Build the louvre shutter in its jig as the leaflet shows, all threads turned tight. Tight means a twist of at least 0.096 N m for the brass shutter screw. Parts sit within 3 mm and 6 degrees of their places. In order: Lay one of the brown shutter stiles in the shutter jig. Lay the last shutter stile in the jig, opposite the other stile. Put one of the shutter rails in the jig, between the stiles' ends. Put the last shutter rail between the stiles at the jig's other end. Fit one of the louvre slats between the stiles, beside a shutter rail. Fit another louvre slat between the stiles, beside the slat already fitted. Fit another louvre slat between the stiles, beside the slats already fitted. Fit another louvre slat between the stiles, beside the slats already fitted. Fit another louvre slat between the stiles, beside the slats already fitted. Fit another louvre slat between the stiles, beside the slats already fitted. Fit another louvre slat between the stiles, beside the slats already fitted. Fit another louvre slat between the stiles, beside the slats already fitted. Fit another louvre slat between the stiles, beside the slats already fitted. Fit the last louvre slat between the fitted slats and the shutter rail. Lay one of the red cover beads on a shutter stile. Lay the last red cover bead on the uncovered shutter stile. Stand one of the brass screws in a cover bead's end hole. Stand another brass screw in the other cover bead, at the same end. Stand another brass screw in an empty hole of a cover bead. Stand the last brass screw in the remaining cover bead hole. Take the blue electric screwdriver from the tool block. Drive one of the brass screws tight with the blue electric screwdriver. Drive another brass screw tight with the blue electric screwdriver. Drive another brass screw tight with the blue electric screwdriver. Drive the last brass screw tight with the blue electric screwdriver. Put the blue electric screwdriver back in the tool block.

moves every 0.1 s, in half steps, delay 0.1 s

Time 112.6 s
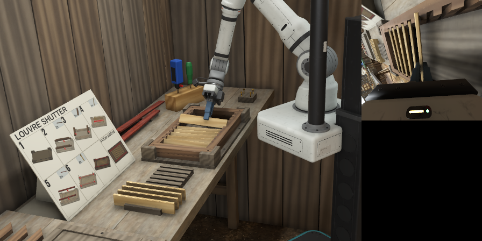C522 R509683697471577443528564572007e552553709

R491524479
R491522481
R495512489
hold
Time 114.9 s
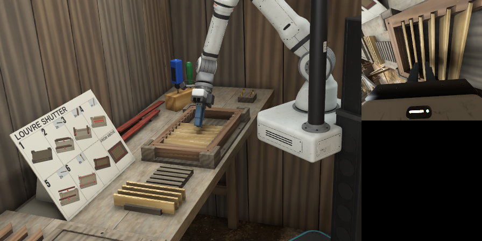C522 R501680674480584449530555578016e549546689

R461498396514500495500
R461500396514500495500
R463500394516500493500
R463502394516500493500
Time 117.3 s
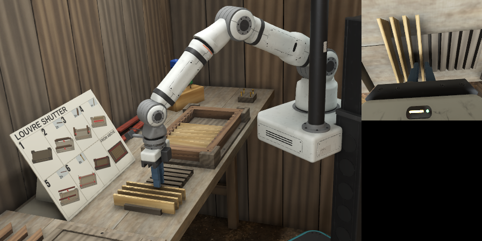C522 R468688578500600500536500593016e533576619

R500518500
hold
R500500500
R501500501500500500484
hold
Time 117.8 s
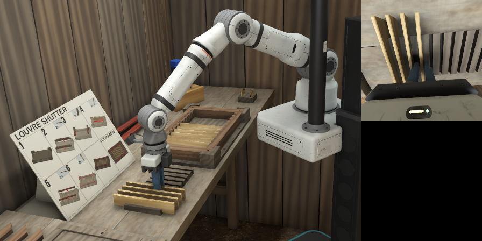C522 R468692578500600500536500593016e532578618

hold
hold
hold
hold
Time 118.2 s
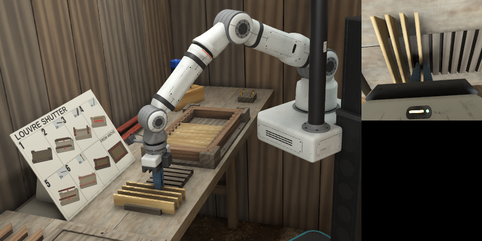C522 R468692579500600500536500593007e532578618

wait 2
R500470500
R499442501
R503424509499500501500
R508430520494500503500
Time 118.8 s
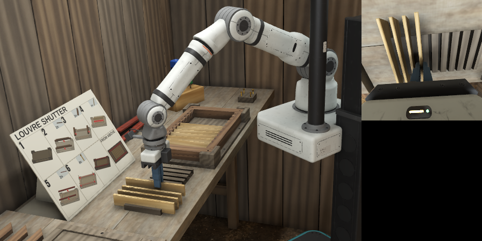C522 R468688578500600500536500593007e533575619

R519448551487502507500
R529470583481502509500
R537486600477500511500
R539494604476500512500
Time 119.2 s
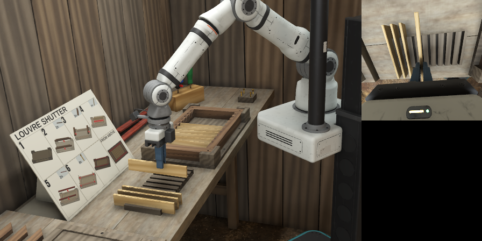C522 R472676588495600492537510592007e539561628

R539498604478502512500
R538500607480502511500
R538500607481500509500
R538500607483500508500
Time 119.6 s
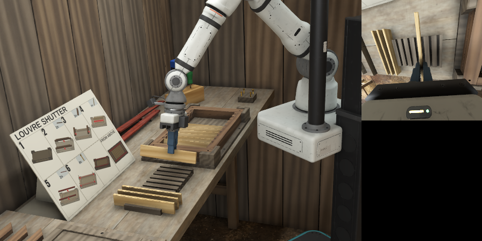C522 R479675610487596476536528589007e545548644

R538498607486500508500
R538500607489500505500
R537500608493498504500
R537502608494498503500
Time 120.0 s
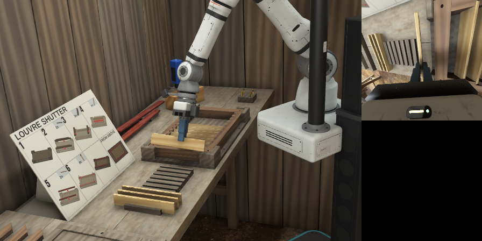C522 R487675632481592465535539585007e549543659

R537502608494500503500
R540504608494500503500
R540504608493500504500
R540504608493500504500
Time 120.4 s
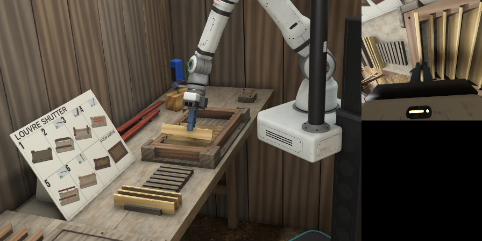C522 R495675655479590461533544583007e552541672

R538506607490500504500
R538508607489500505500
R538508607489500505500
R540508606487500507500
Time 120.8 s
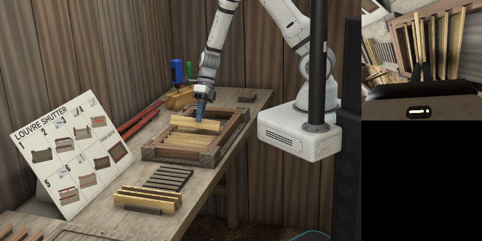C522 R502676677476586454532551580007e554542688

R540508606487500507500
R539508604487502507500
R532506588489502505500
R525506567491500505500
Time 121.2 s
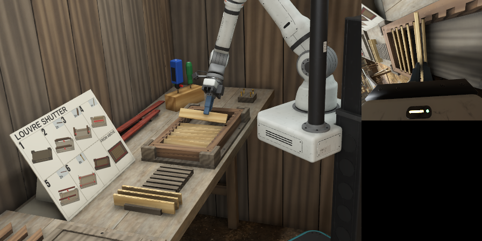C522 R510678699472580446529560574007e558547706

R515504536
hold
R500498500500500500500
hold
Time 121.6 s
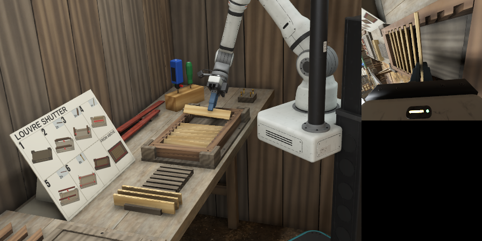C522 R514679708470577443528564572007e560550713

hold
R497508494
R495516489500502500500
R493520487
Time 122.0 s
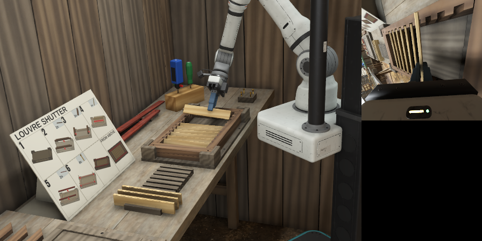C522 R514679708470576443528564572007e560550713

R496516487501502501500
R499512487
R500508489500498500500
R499510490497494494500
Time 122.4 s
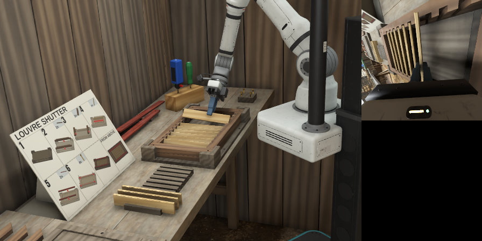C522 R513682705468577444528564572007e558552714

R495514489496492493500
R492522483496492493500
R489526480497494494500
R489526480
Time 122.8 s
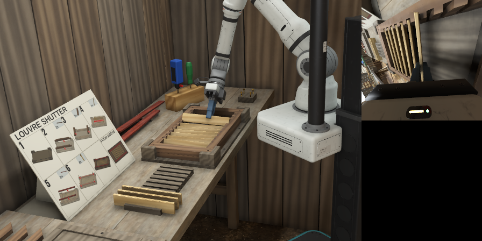C522 R512685703474576441528564571007e554555714

R492522483
R497512489
R499504496
hold
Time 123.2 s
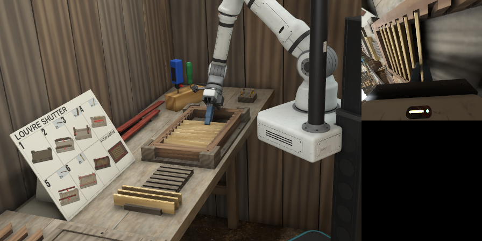C522 R510690700476576440528564571007e550558714

hold
R499500499500500500510
R499500499500500500509
hold
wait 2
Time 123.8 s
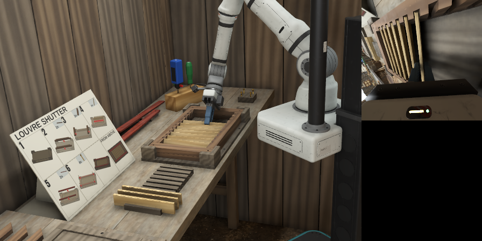C522 R510690699476577440528564571016e550558714

hold
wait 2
R507478516
R512458527
R507452513504500499500
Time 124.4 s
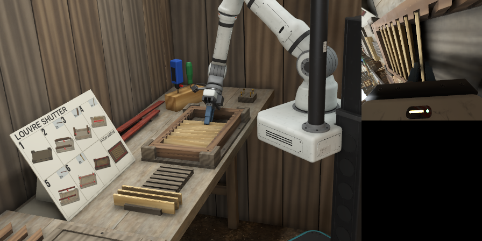C522 R510690700476576440528564571016e551557714

R493462479506500497500
R476476437509500495500
R465488409510500496500
R460494394513500496500
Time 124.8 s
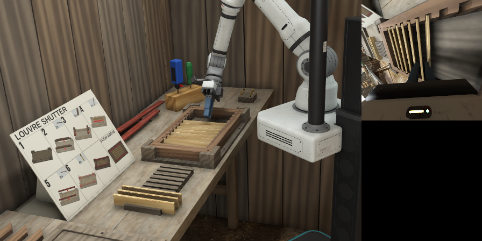C522 R509681697478579443529561574016e554550707

R460496392513500496500
R460498394511500495500
R462498393511500495500
R459498393513500496500
